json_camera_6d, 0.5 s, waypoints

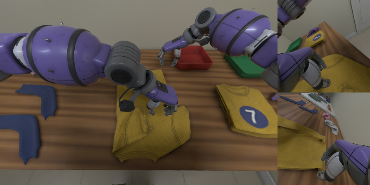R 148 -149 555, 0 63 78, -96 -22 17, 34, tips 15 22 125, 21 71 126, 4 71 125, -13 71 122. L 74 68 372, 0 62 78, -100 5 -5, 33, tips 15 -23 124, 21 -71 125, 4 -71 125, -12 -72 122. Base. Head 0 52. Camera 435, 0 -62 -78
{"right": {"position": [0.148, -0.149, 0.555], "rotation": [-0.281, 0.748, -0.601, -0.960, -0.220, 0.174], "gripper": 0.034, "thumb": [0.015, 0.022, 0.125], "index": [0.021, 0.071, 0.126], "middle": [0.004, 0.071, 0.125], "ring": [-0.013, 0.071, 0.122]}, "left": {"position": [0.074, 0.068, 0.372], "rotation": [0.071, 0.781, -0.621, -0.998, 0.053, -0.047], "gripper": 0.033, "thumb": [0.015, -0.023, 0.124], "index": [0.021, -0.071, 0.125], "middle": [0.004, -0.071, 0.125], "ring": [-0.012, -0.072, 0.122]}, "base": [0.000, 0.000, 0.000], "head": [0.000, 0.902]}

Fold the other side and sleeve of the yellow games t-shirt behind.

{"right": {"position": [0.121, -0.152, 0.597], "rotation": [-0.304, 0.749, -0.588, -0.953, -0.241, 0.185], "gripper": 0.034, "thumb": [0.015, 0.023, 0.125], "index": [0.021, 0.071, 0.126], "middle": [0.004, 0.071, 0.125], "ring": [-0.013, 0.071, 0.122]}, "left": {"position": [0.155, 0.114, 0.371], "rotation": [0.000, 0.782, -0.624, -1.000, -0.001, -0.001], "gripper": 0.034, "thumb": [0.015, -0.023, 0.124], "index": [0.021, -0.071, 0.125], "middle": [0.004, -0.071, 0.125], "ring": [-0.012, -0.072, 0.121]}, "base": [0.000, 0.000, 0.000], "head": [-0.002, 0.902]}
